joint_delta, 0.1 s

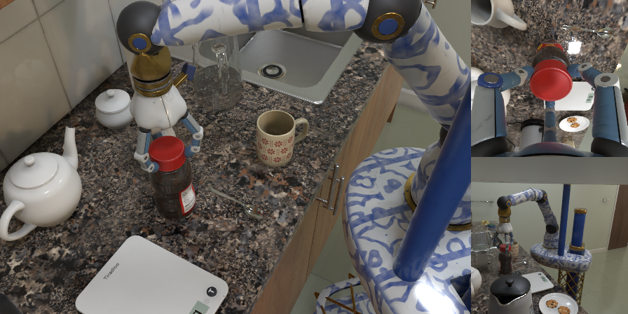R joints -78 33 -5 69 3 78 -121, 207 517 160, 1 0 -100, -97 -23 0, 57, tips 0 -35 145, 33 19 146, -32 20 146. Torso joints 532. Camera -405 550 796, 65 -17 -74, -28 -96 -2

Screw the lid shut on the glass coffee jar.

R456505426508542495757485t500530487i460478477m539479480
